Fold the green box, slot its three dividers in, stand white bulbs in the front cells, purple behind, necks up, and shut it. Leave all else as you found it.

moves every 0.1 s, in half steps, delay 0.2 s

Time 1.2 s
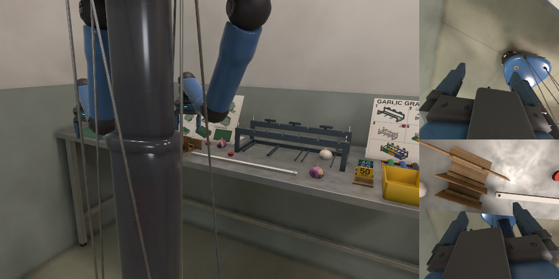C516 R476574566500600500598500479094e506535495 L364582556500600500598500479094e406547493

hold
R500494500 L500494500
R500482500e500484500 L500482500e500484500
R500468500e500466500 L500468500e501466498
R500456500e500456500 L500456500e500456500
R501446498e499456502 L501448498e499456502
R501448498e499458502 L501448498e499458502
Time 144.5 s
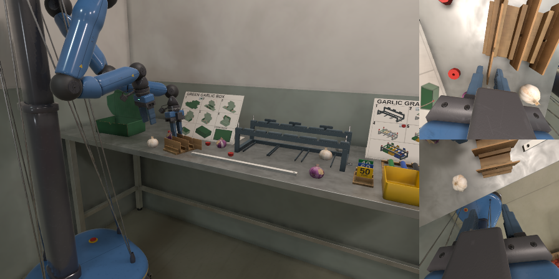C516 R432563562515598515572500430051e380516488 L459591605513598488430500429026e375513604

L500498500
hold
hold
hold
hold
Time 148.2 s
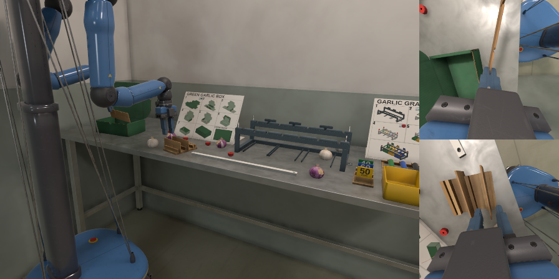C516 R451581578507599492430500429030e399526518 L366563629527596502431521430002e300517567

R501530499500500500497
R501536499
R501532499
R501528499501500499497
R499524499
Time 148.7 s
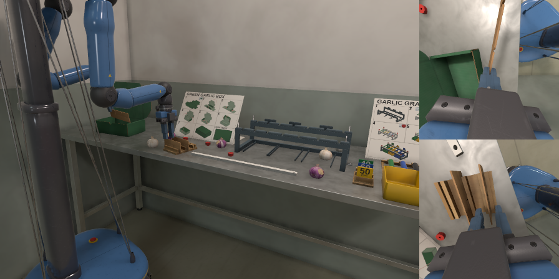C516 R452587577507599492430500429027e399526518 L366563629527596502431521430002e300517567

R499512499500500500500
R500504500
hold
R500498500500500500476
R500498500
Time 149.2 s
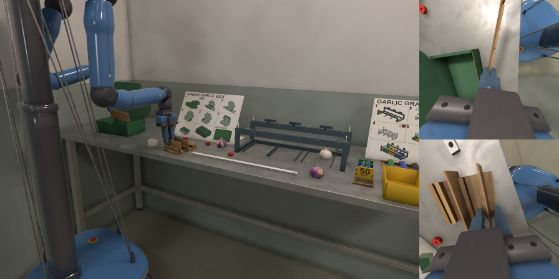C516 R452591577508599493430500429024e399526518 L366563629527596502431521430002e300517567

hold
hold
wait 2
R500474500
R500444500500498500500
R496428496500490500500
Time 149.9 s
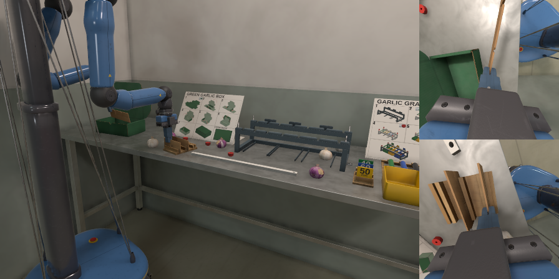C516 R452590577508599493430500429002e399526518 L366563629527596502431521430002e300517567

R492428491500480500500
R486442486500462497500
R480460483499446496500
R475474480499438496500
R473482478499434496500
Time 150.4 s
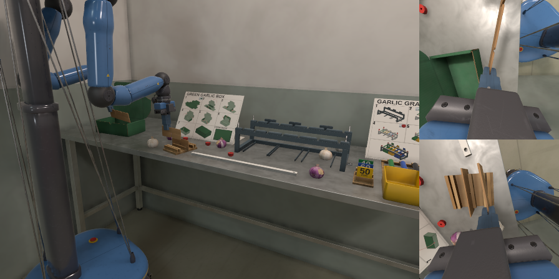C516 R449573575511599495447502415002e396526513 L366563629527596502431521430002e300517567

R473484478500432494500
R473484478501432496500
R472484480501432496500
R472486480500432494500
R472486480500432494500
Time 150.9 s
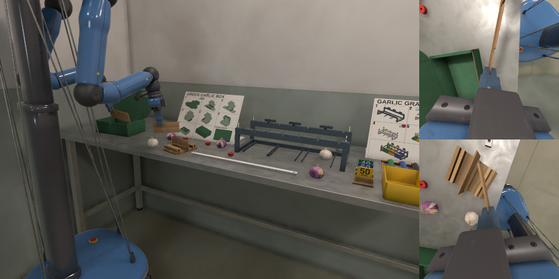C516 R441567569516599505515503401002e388522500 L366563629527596502431521430002e300517567

R472486480499432496500
R473486481499438496500
R478488483499446496500
R487492490500468497500
hold
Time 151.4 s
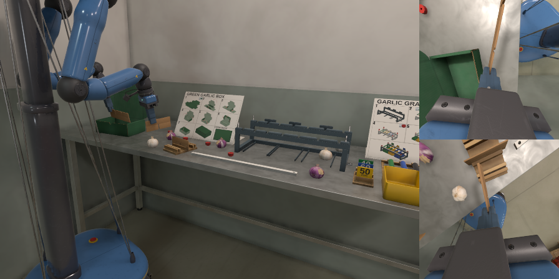C516 R434564564515598513565500424002e381517490 L366563629527596502431521430002e300517567

hold
hold
hold
hold
R500502500
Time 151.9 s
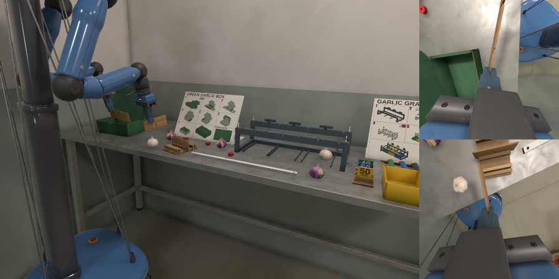C516 R434563563515598515571500430002e380517489 L366563629527596502431521430002e300517567

hold
hold
hold
B499502504
B497509516
B494520533
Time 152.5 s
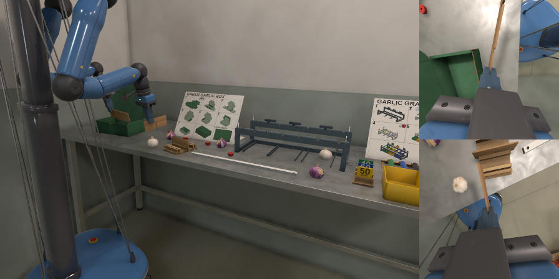C516 R433563564514598515572500430002e380517489 L366563629527596502432521430002e299517567

B491529548
B489536558
B488539563
B488538563
B489533556
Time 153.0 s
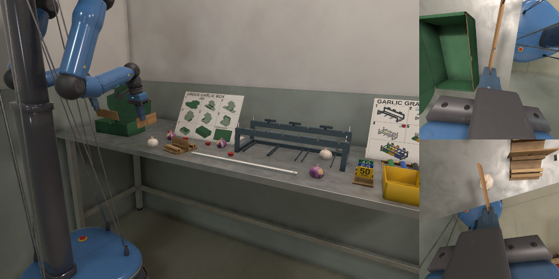C516 R414563586512598517583500445002e375517503 L335563637526596507446520419002e281517564

B491526545
B494517530
B497506514
hold
hold
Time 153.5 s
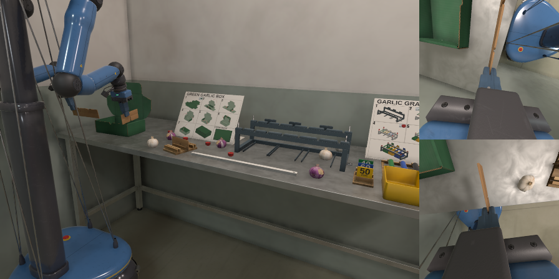C516 R394563599509598519590499457002e369517512 L309563639525596511458521412002e268517559

hold
hold
hold
hold
hold
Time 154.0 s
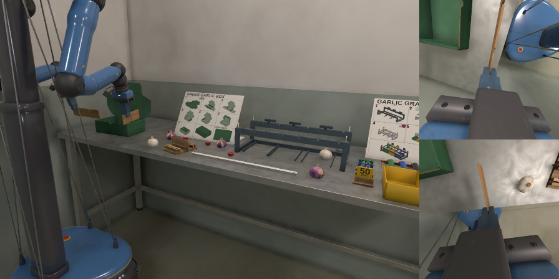C516 R396563599509598519590500457002e370517512 L311563639524596511458520412002e268517559

hold
hold
L528504527496500502500
L553508557491500504500
L571512575487500506500
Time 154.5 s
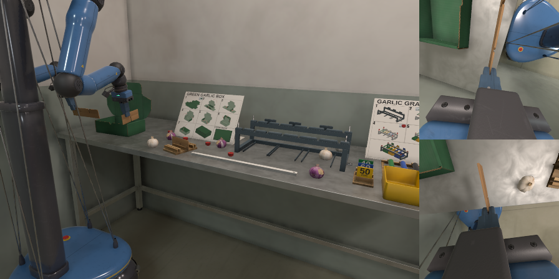C516 R396563599509598519590500457002e370517512 L313563641524597510458520411002e268518562

L579512582487500506500
L582512585487500506500
R498500505 L580510582487500506500
R485502534498500501500 L577510574489498505500
R468506568496500502500 L567512568491498504500
